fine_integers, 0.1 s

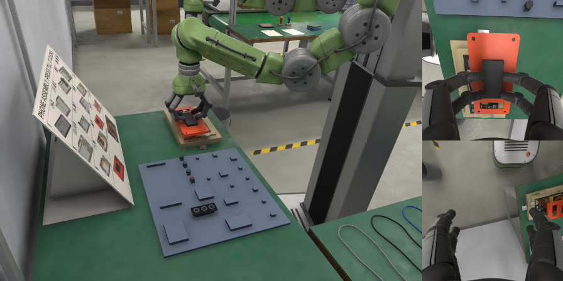R 472 -241 213, 0 0 -100, 0 100 0, 126, tips 18 -74 147, 18 74 147, -18 74 147, -18 -74 147. L 504 74 54, 0 1 -100, 97 24 1, 28, tips 18 22 130, 18 -22 130, -18 -22 130, -18 22 130. Camera 558 938 537, -12 -83 -54, -99 12 5
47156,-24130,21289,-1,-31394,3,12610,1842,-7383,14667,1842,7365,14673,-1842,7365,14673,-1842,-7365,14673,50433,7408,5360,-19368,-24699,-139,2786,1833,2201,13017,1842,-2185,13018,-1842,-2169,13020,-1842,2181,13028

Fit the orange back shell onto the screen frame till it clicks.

47164,-24114,21291,1,-31398,-12,12610,1842,-7381,14668,1842,7362,14674,-1842,7362,14674,-1842,-7362,14674,49455,4193,4894,-19403,-24723,-17,1332,1833,1709,12798,1842,-1393,12631,-1842,-1372,12642,-1842,1382,12630
